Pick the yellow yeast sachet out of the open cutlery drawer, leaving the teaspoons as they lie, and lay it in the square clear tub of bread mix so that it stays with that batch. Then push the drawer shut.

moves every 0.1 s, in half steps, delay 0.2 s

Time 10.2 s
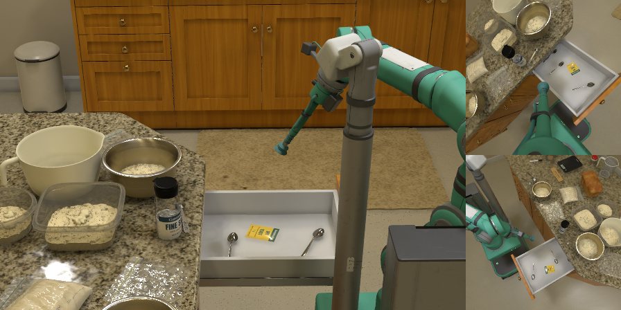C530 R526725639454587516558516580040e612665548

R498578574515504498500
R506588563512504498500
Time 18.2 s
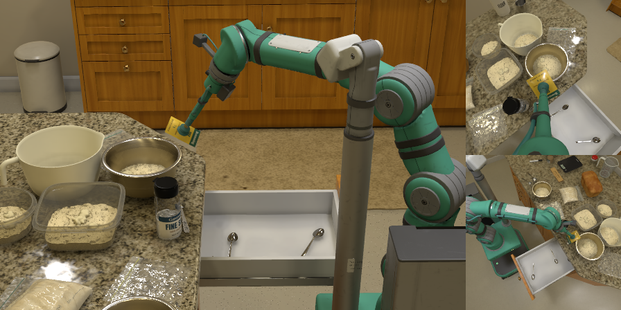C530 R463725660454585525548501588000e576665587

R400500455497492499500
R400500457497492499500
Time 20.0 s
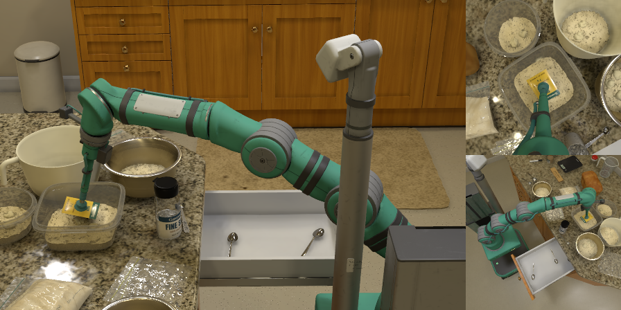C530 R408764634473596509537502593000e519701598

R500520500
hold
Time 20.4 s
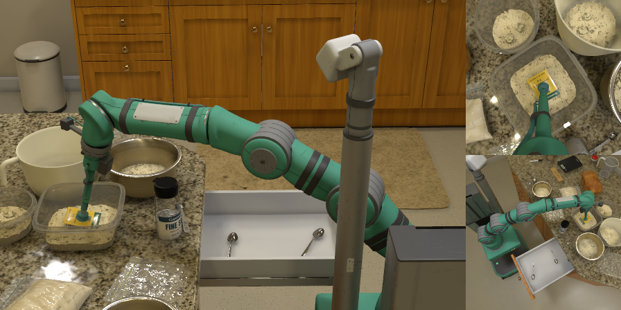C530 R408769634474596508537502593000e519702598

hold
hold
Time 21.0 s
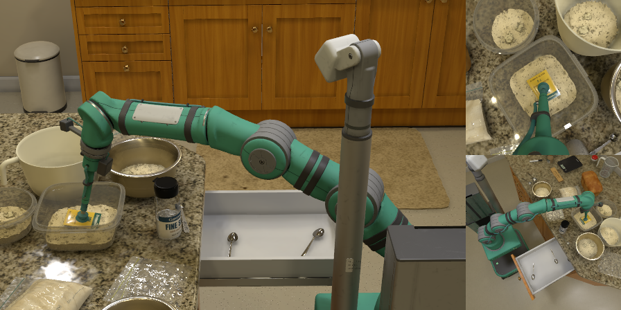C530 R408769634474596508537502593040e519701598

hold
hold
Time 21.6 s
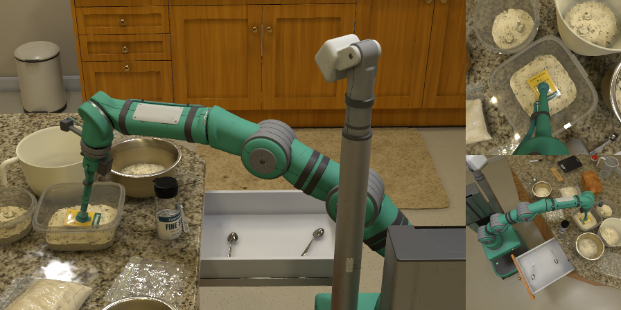C530 R408769634474596508537502593040e519701598

hold
hold
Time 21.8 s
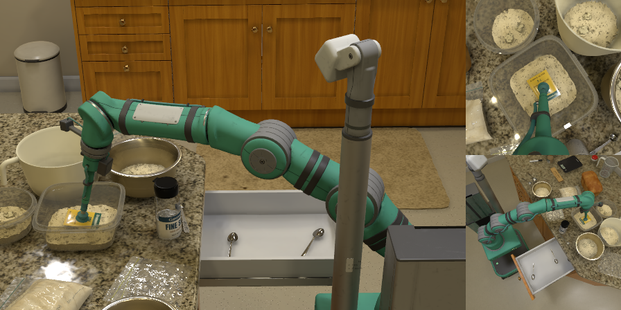C530 R408769634474596508537502593040e520701598

R502498499
hold
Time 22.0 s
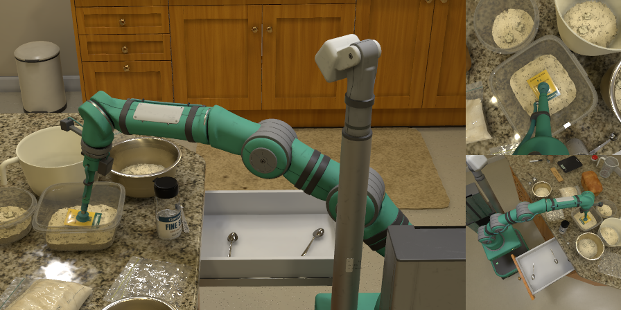C530 R408769634474596508537502593040e520701598

hold
hold
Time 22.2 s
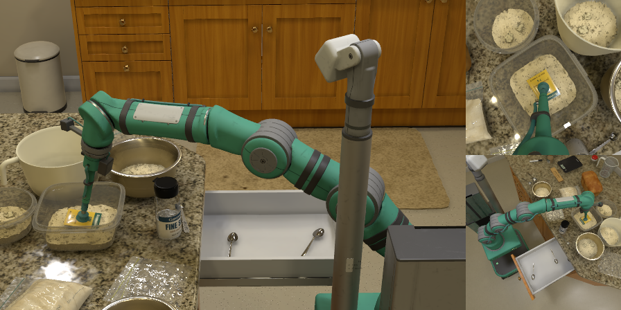C530 R408769634474596508537502593040e520701598

hold
hold
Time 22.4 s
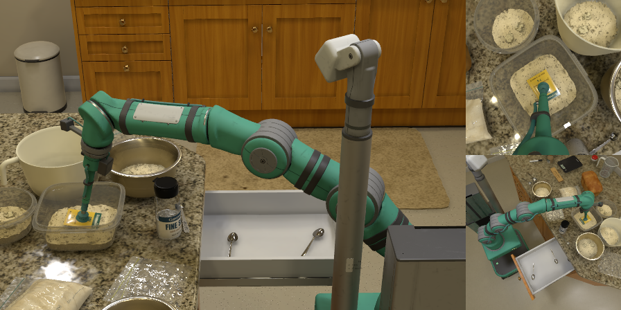C530 R408769634474596508537502593040e520701598

hold
hold
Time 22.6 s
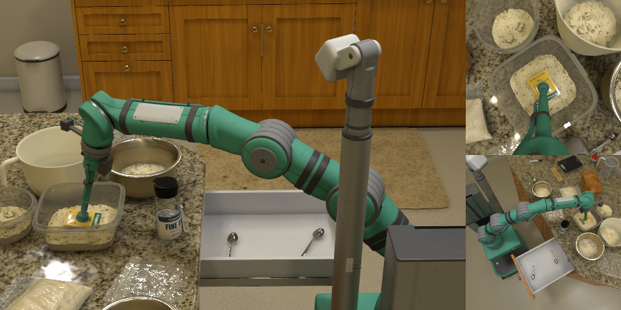C530 R408769634474596508537502593040e520701598

hold
hold
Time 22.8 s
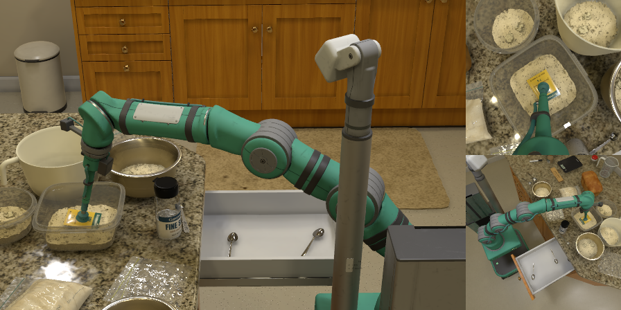C530 R408769634474596508537502593040e520701598

hold
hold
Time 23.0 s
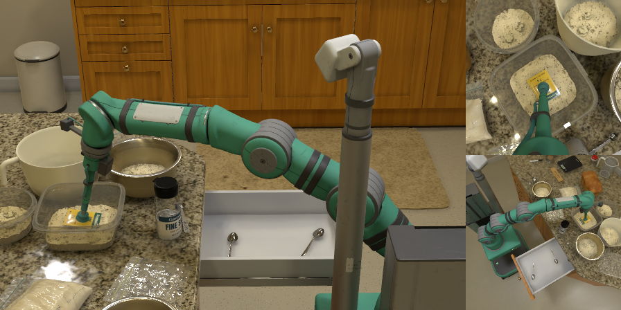C530 R408769634474596508537502593040e520701598

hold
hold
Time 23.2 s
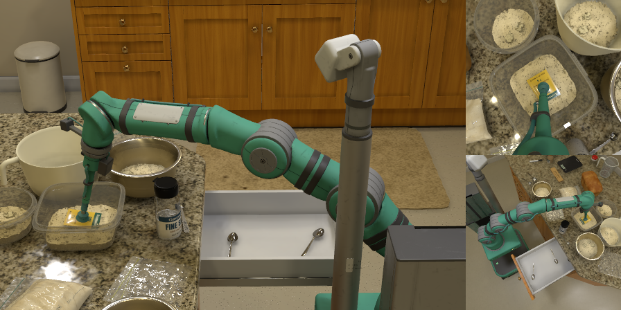C530 R408769634474596508537502593040e520701598

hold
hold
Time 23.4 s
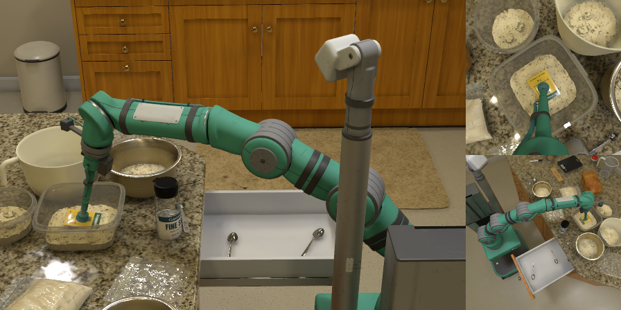C530 R408769634474596508537502593040e520701598

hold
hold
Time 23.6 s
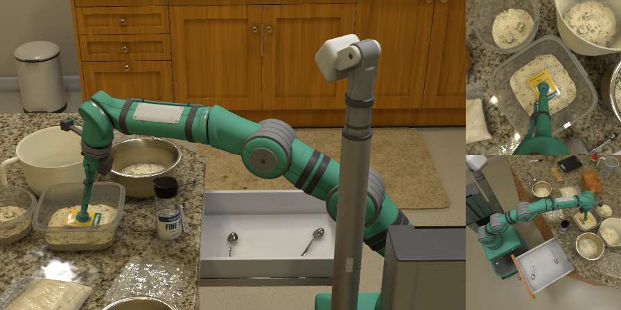C530 R408769634474596508537502593040e520701598

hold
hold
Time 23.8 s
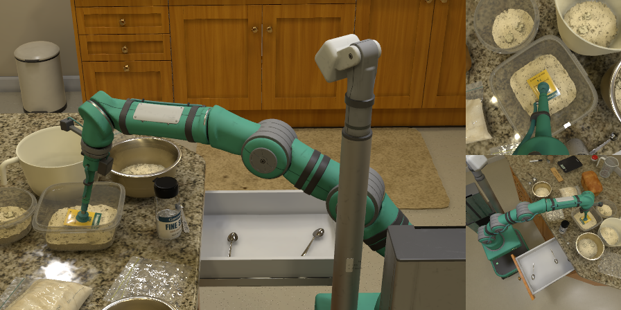C530 R408769634474596508537502593040e520701598

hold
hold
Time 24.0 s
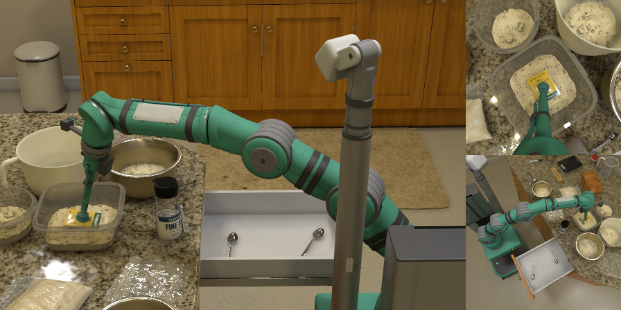C530 R408769634474596508537502593040e520701598

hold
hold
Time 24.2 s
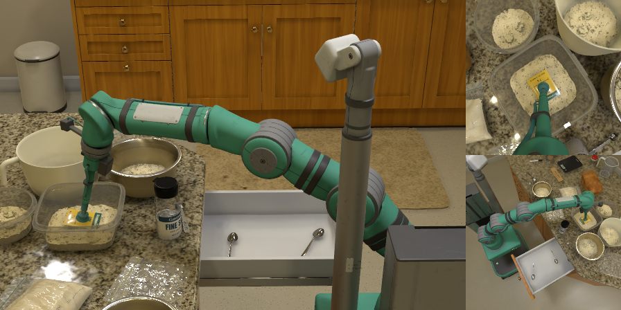C530 R408769634474596508537502593040e520701598

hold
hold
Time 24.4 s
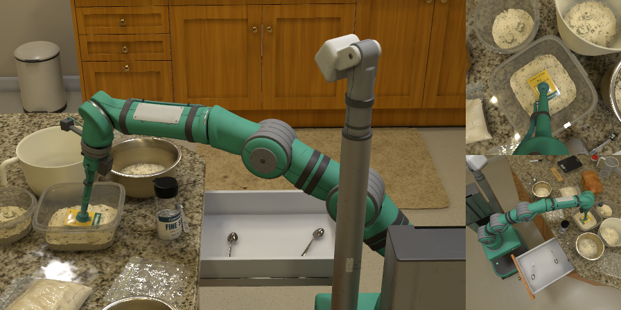C530 R408769634474596508537502593040e520701598

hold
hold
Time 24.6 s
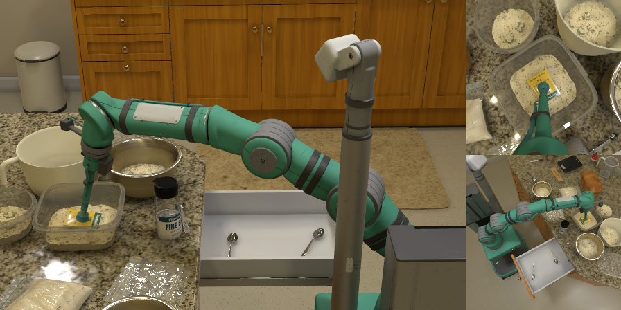C530 R408769634474596508537502593040e520701598

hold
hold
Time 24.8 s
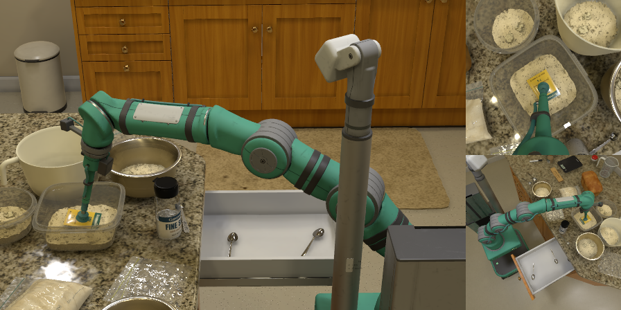C530 R408769634474596508537502593040e520701598

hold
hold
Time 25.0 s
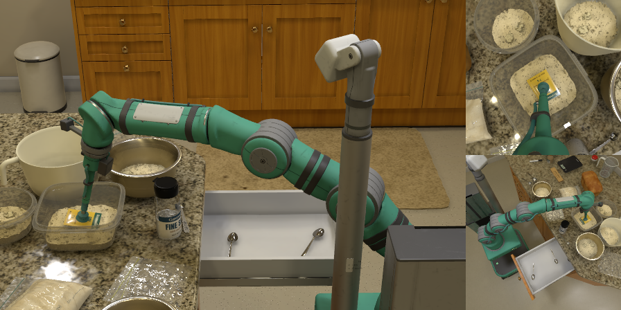C530 R408769634474596508537502593040e520701598

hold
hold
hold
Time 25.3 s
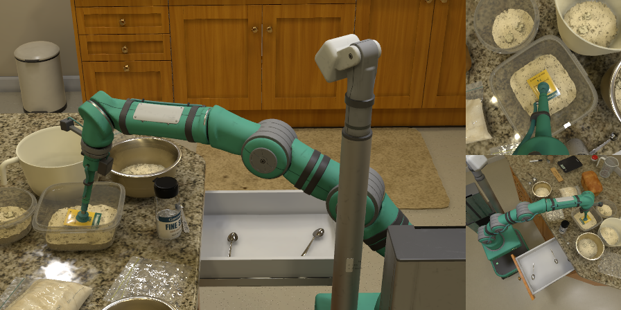C530 R408769634474596508537502593040e520701598

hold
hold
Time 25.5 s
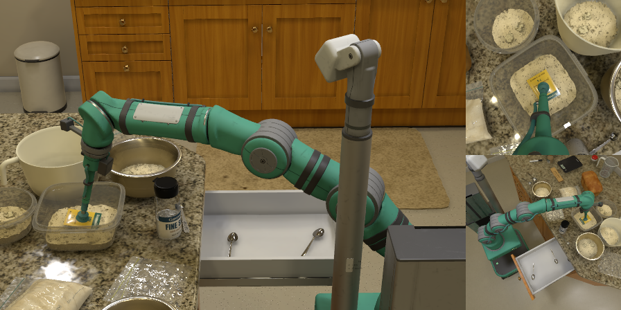C530 R408769634474596508537502593040e520701598

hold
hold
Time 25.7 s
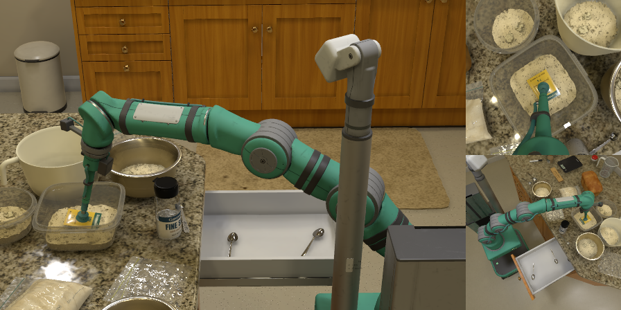C530 R408769634474596508537502593040e520701598

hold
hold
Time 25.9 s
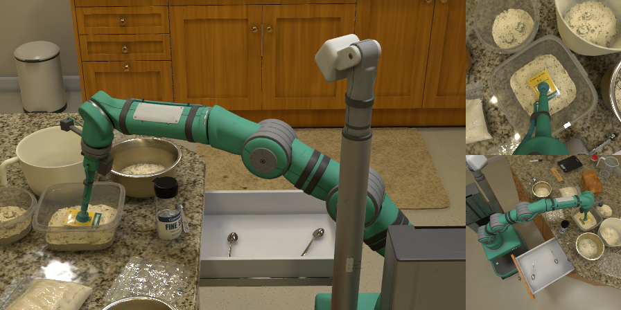C530 R408769634474596508537502593040e520701598

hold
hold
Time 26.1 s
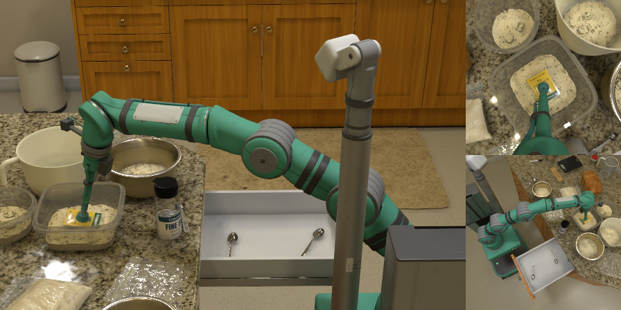C530 R408769634474596508537502593040e520701598

R503484501
R503466501
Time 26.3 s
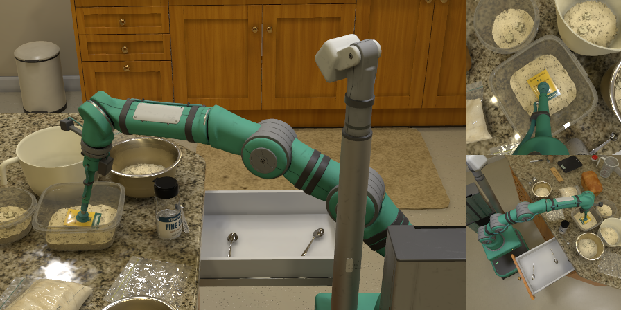C530 R408769634474596508537502593040e520701598

R505438502502500503500
R511414503502500508500
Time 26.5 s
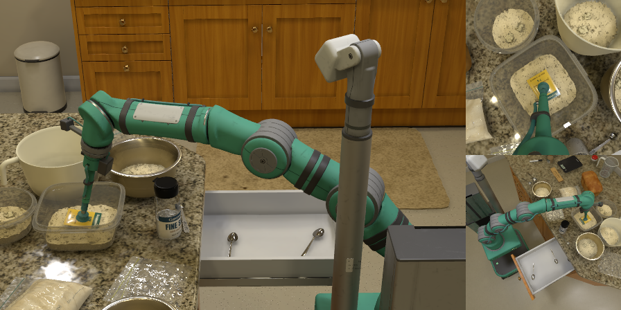C530 R408767634474596508537502593040e520701598

R520398507502500512500
R527396512504500516500
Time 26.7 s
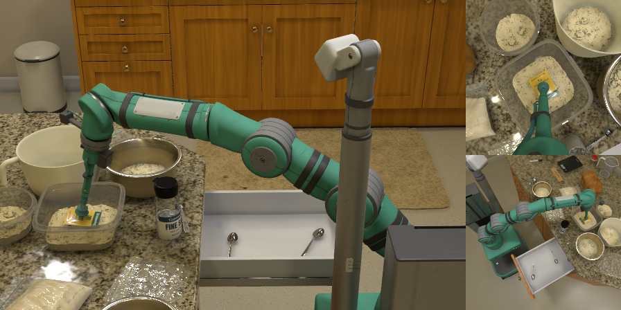C530 R408760635472596509537502593040e522697598

R538406515506500515500
R547418519506500515500e576430488
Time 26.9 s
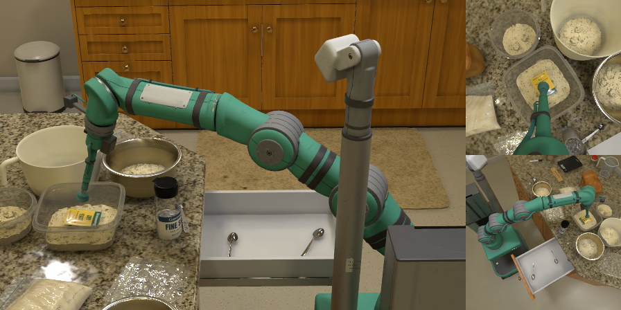C530 R410749636467594510537503593040e528691597

R558436525503500514500e581432489
R568454531503500510500e582442491
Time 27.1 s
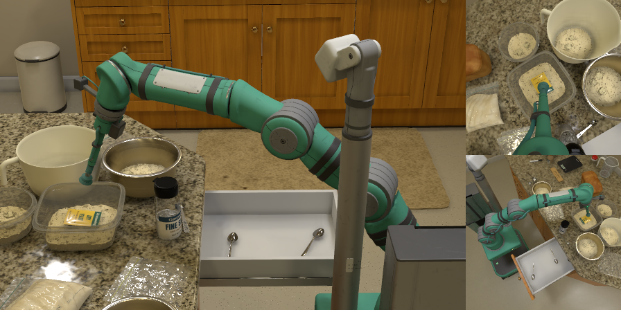C530 R415739637462592512537503593040e536683595

R576470533502500508500
R585482537501500506500
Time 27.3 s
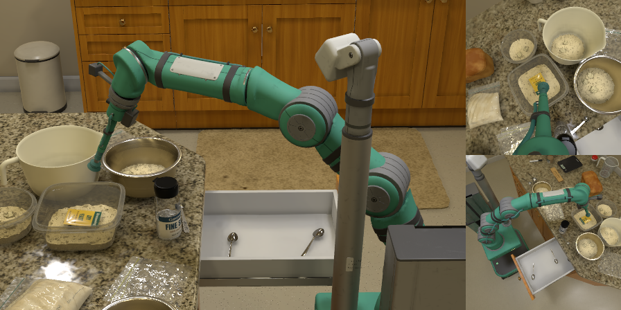C530 R421733640457589514537504593040e545676594

R598490544501500506500
R604496547503500505500
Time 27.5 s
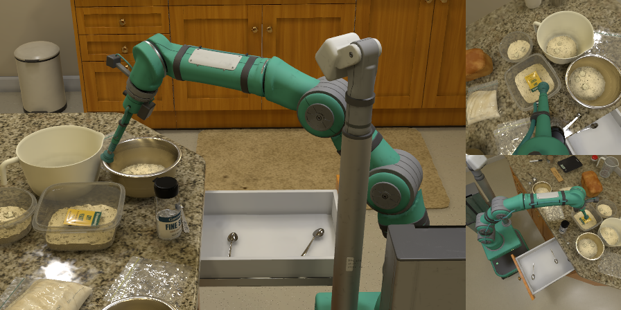C530 R430731644454588514536504593040e555671593

R606498546502500503500
R603500546500500504500
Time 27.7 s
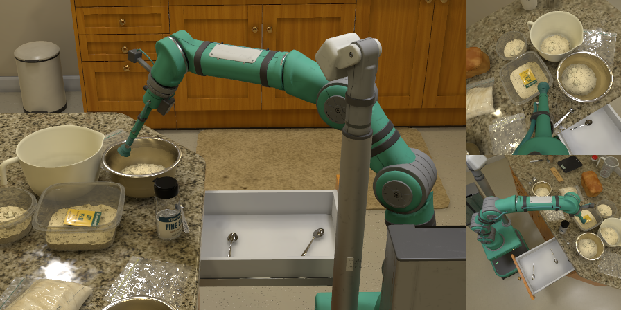C530 R440730649451586515536505593040e565668591

R603500546500500504500
R605500545502500503500
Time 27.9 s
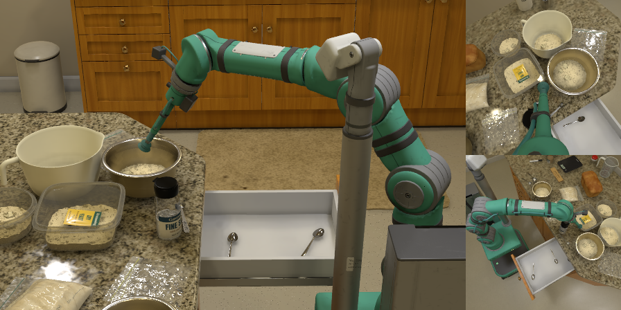C530 R452730654450585515536505593040e573665589

R606502542502500503500
R605508540
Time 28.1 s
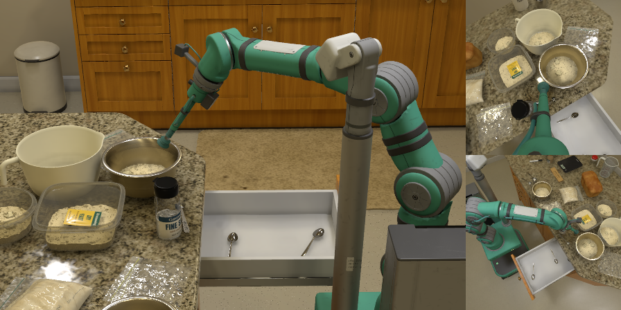C530 R463730659447584515536505593040e580664587

R606512537499500503500
R605518533499500503500
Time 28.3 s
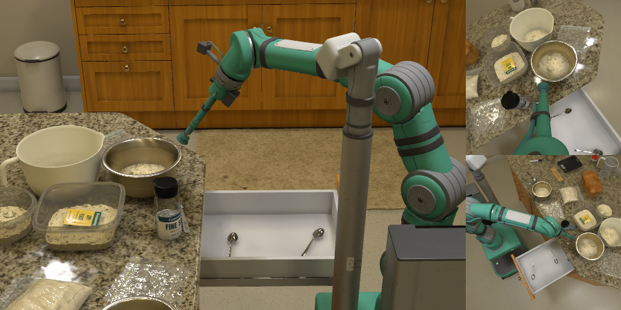C530 R474731664446582516536506593040e586663584

R608522529502500503500
R606528526501500502500
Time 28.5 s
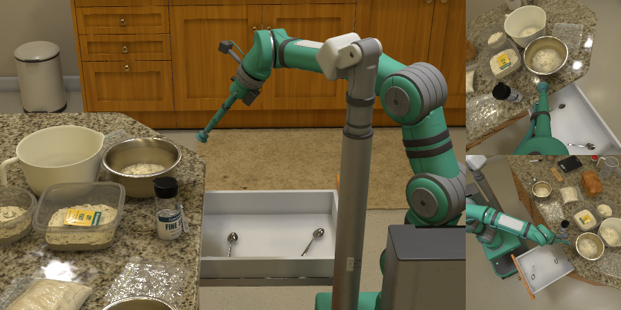C530 R486733668444582515535507593040e590663581

R607530523501500502500
R605534519499500503500
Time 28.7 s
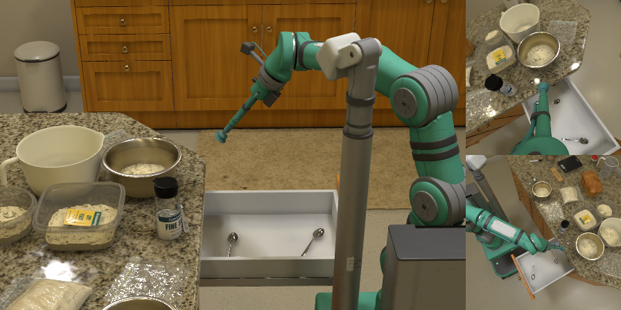C530 R497736671443580516535507593040e593663578

R604536518
R605538519500500500500
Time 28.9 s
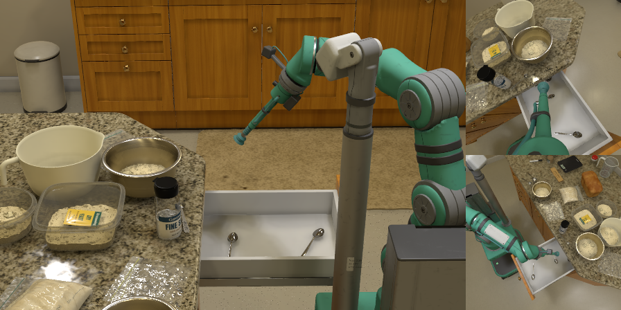C530 R509739673441580516535507593040e595663575

R604538518501500502500
R604538518499500503500
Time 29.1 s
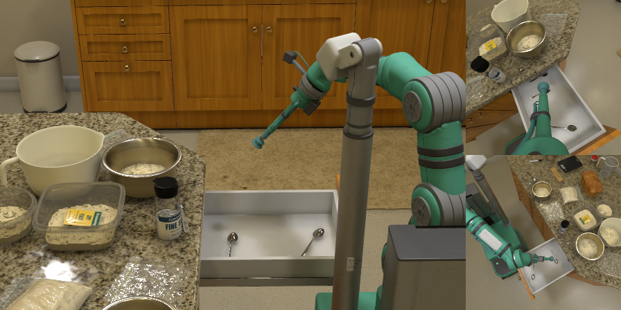C530 R520743675441579515535508593040e596664574

R604538518
R605536519500500500500
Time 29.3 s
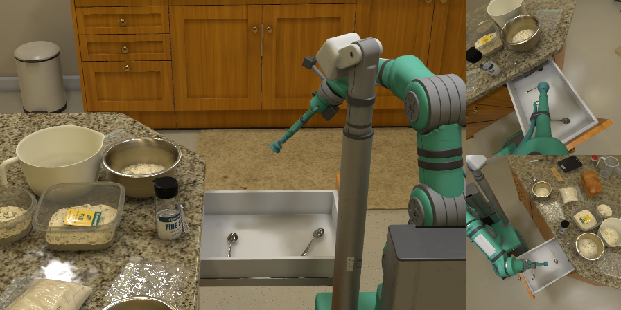C530 R534749678439578515535509593040e596664574

R604536518499500503500
R604538518
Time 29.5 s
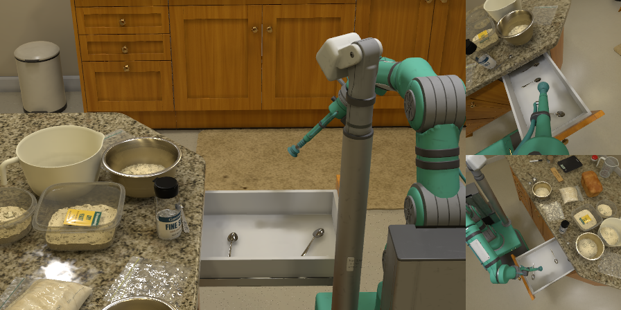C530 R545753680438577515534509593040e596664576

R604540518500500500500
R601544517501498502500
